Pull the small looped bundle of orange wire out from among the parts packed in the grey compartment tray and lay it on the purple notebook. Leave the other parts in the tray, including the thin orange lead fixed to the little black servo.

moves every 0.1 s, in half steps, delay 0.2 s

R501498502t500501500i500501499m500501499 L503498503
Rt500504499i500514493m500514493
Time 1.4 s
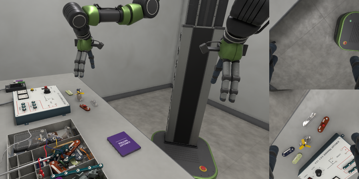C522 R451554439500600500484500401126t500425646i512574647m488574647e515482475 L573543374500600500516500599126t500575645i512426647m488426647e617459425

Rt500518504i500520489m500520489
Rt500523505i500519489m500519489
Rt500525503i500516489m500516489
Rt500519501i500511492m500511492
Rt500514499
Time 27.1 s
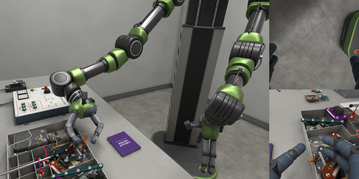C522 R472585355528546416409485462030t500476645i512523647m488523646e498527453 L573608375500600500516500599126t500575645i512426647m488426647e617524425

R504492501
R504492501
R504488501
R504484501
R504478499
R505474497
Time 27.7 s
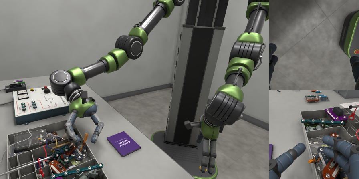C522 R472584355528546416409485462030t500476645i512523647m488523646e499527453 L573608375500600500516500599126t500575645i512426647m488426647e617524425

R505470497
R505468497
R505470497
R505476497
R504484499
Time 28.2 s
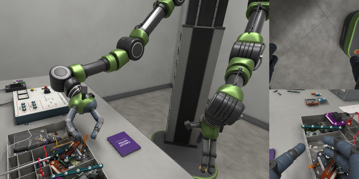C522 R472579355528546416409485462030t500476645i512523647m488523646e500529454 L573608375500600500516500599126t500575645i512426647m488426647e617524425

hold
hold
hold
R503494505513508500500t500501500i500499500m500499500
R502490509527516502500t500502500
R503488511537522501500t500505499i500496499m500496499
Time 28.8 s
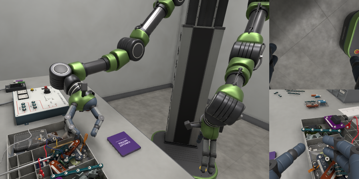C522 R472577354528546416409485462030t500476645i512523647m488523646e501530454 L573608375500600500516500599126t500575645i512426647m488426647e616524425

R502486513541524502500t500501500i500499500m500499500
R502488513541526502500t500504499i500497499m500497499
R501490511541526502500t500501500i500500501m500500501
R501492511544526500500t500504499i500497499m500498499
R501492511544526500500t500498501i500501501m500501501
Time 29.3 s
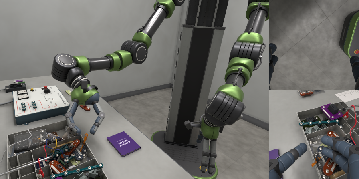C522 R472576356518564425405492471025t500479645i512521646m488521646e505534456 L573608375500600500516500599126t500575645i512426647m488426647e617524425

R499494510544526500500t500498501i500500501m500500501
R501496511543526502500i500501501m500500501
R501498511543526502500
R501500511543526502500
R500500508543528502500
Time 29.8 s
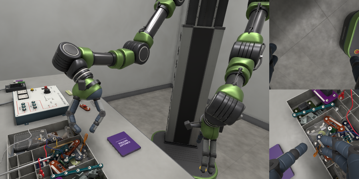C522 R471576358506583445401498487025t500479645i512521647m488521647e507533453 L573608375500600500516500599126t500575645i512426647m488426647e616524425

R499502510541526502500
R500500508531518501500
hold
hold
R503498503502502501500
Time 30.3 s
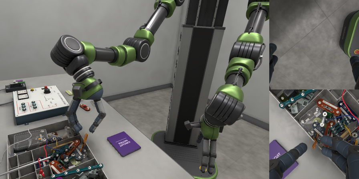C522 R471577360498595469400499503025t500479646i512521647m488520647e507528447 L573608375500600500516500599126t500575645i512426647m488426647e616524425

hold
hold
R504508499499494504500
R504518499498490506500
R505526497498490506500
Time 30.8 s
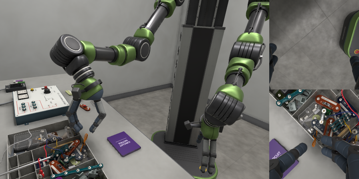C522 R471577361497596472400498505025t500479646i512521647m488520647e507528446 L573608375500600500516500599126t500575645i512426647m488426647e616525425

R503528497
R504524495
R501520496
R503512497
R502508499
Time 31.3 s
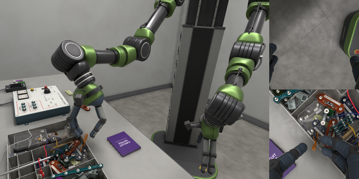C522 R471582360496596472400496501025t500479646i512521647m488520647e507527446 L573608375500600500516500599126t500575645i512426647m488426647e616525425

hold
hold
hold
hold
Rt500505500i500494500m500494500
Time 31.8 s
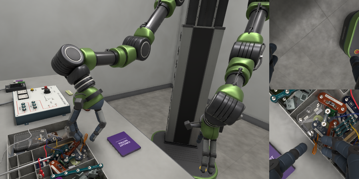C522 R471584359496596472400496501025t500479646i512521647m488520647e507527445 L573608375500600500516500599126t500575645i512426647m488426647e616525425

hold
Rt500505500i500494500m500494500
Rt500505500i500494500m500494500
Rt500505500i500494500m500494500
Rt500505500i500494500m500494500
Rt500505500i500494500m500494500
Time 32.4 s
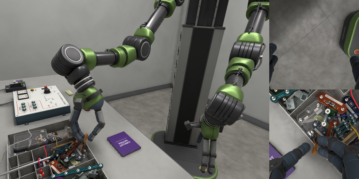C522 R471584359496596472400496501011t500485646i512513647m488513647e507527445 L573608375500600500516500599126t500575645i512426647m488426647e616525425

Rt500505500i500494500m500494500
Rt500505500i500495499
Rt500502499m500497499
Rt500505498i500496498m500495498
Rt500505497m500495497
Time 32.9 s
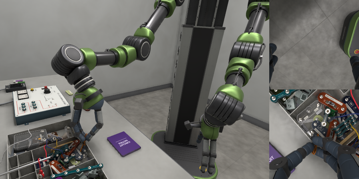C522 R471584359496596472400496501000t500492646i512505647m488506648e507527445 L573608375500600500516500599126t500575645i512426647m488426647e616525425

Rt500505498i500496499m500494498
Ri500497499
Rm500495498
R501496502
R501492502
